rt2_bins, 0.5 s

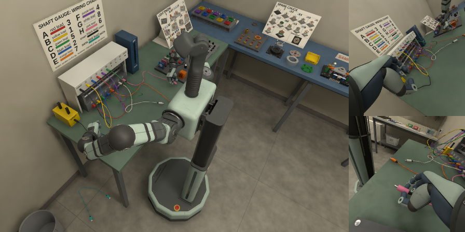R 328 -416 892, -50 13 -86, 26 96 -1, 2, tips 15 28 90, 16 48 91, 5 37 56, -8 34 50. L 394 300 1102, 5 -41 -91, -67 66 -34, 14, tips 14 -21 90, 14 -58 91, 6 -37 62, -8 -34 55. Base. Camera -178 748 2106, 23 -57 -79, -88 -47 8

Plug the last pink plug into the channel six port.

0 147 142 160 115 131 73 253 129 131 126 129 125 126 128 129 127 128 129 127 128 128 128 128 128 128 213 128 128 128 128 128 128 128 128 128 128 128 128 128 128 128
